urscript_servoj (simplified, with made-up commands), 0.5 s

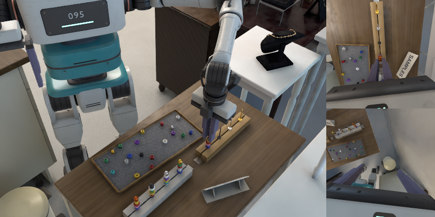R joints 142 36 -114 89 -50 100 -132, 426 -200 384, 0 0 -100, 0 -100 0, 128. L joints 106 50 -117 88 -79 76 155, 510 324 99, 0 0 -100, 85 52 0, 12. Torso joints 391. Camera 1153 -35 966, -66 21 -72, 30 95 0
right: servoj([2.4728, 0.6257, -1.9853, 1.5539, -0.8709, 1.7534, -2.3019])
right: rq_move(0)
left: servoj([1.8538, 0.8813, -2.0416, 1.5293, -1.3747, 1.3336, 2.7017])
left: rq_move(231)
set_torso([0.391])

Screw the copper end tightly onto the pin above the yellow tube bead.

right: servoj([2.4714, 0.6225, -1.9854, 1.5504, -0.8708, 1.7537, -2.3026])
left: servoj([1.8297, 0.8900, -2.0211, 1.5354, -1.3933, 1.3317, 2.4089])
left: rq_move(238)
